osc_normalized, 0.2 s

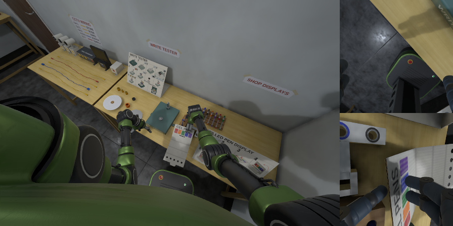R 508 -21 79, -46 3 -89, -89 6 46, 24, tips 0 -21 146, 12 20 146, -12 20 146. L 373 321 119, -15 7 -99, 44 -89 -13, 126, tips 0 75 145, 12 -74 147, -12 -74 147. Base. Camera 98 19 1020, 48 13 -87, 26 -97 0

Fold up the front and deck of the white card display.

[0.083, -0.006, 0.099, 0.003, -0.041, -0.027, 0.60, 0.000, 0.000, 0.000, 0.000, 0.000, 0.000, 0.000, 0.009, 0.000, -0.060, -0.224, -0.059, -0.083, 0.031, 0.177, -1.00, 0.000, 0.000, 0.000, 0.000, 0.000, 0.000, 0.000, 0.000, 0.000, 0.000, 0.000, 0.000]
